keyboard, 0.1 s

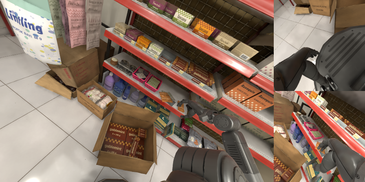R 436 405 319, -10 97 22, -12 -23 97, 54, tips 15 13 124, 24 81 125, 6 81 125, -10 40 66, -21 39 60. L -61 745 -222, 34 93 -16, 44 -31 -85, 96, tips 15 12 123, 21 -106 124, 4 -106 125, -13 -107 122, -28 -104 102. Base. Head -48 29. Camera 1049, 25 70 67, 94 -34 0

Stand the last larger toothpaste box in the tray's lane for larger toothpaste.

R> a9 f26 s9 k1 q4
